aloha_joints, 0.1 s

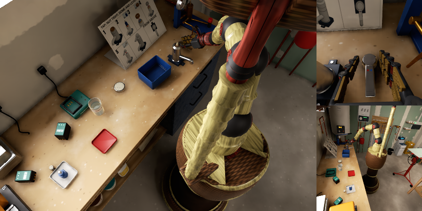R joints 35 28 74 43 88 42 48, 714 -257 932, 71 31 -63, 39 -92 -1, 56. Torso joints 382. Base. Camera -136 375 2048, 42 -22 -88, -50 -87 -2
[0.617, 0.495, 1.284, 0.745, 1.528, 0.729, 0.844, 0.42, 0.382, 0.000, 0.000, 0.000]

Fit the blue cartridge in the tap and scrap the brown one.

[0.617, 0.496, 1.284, 0.745, 1.527, 0.729, 0.844, 0.45, 0.382, 0.000, 0.000, 0.000]
